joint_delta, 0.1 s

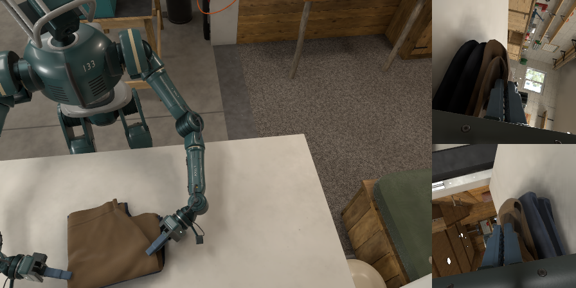R joints 61 27 -62 41 -37 54 -3, 674 -130 77, 39 89 -24, -10 -22 -97, 4. L joints 51 25 -46 48 -50 50 0, 669 119 64, 46 -87 -19, 9 -17 98, 4. Torso joints 350. Base. Camera 1024 226 1086, -55 17 -82, 29 96 0

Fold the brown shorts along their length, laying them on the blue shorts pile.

R499498502496501502495496 L498496502491502503491496 B500500500
